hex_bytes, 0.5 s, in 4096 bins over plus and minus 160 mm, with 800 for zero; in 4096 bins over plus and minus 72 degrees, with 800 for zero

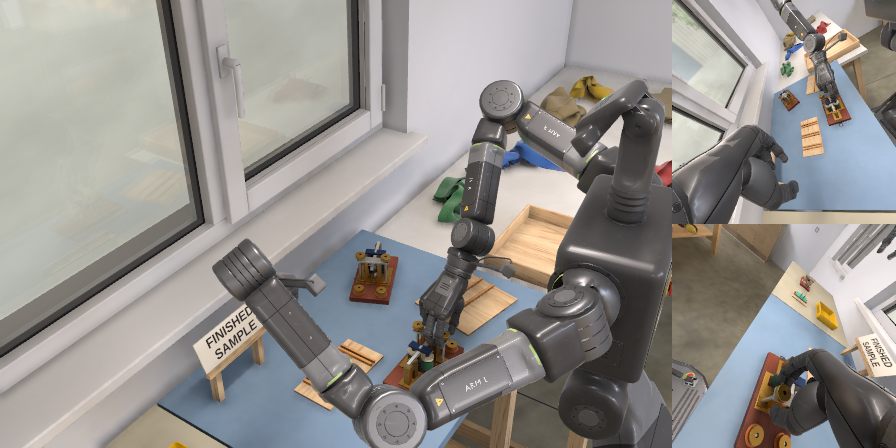R 196 1071 1199, 1 100 1, -69 1 -72, 32, tips 15 24 124, 24 70 126, 7 71 126, -10 40 66, -21 39 59. L -115 823 955, 0 100 1, -25 1 -97, 17, tips 15 -24 124, 15 -69 126, 7 -43 74, -10 -40 66, -21 -40 59. Base. Camera 1167, -2 54 84, 100 4 0

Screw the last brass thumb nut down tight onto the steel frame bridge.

7F58047FD7FF8003D1AC18008008008008008007FF7E9800800800800800800800801806800800800800D2C800800800800800800800800800800800800800800800800800800
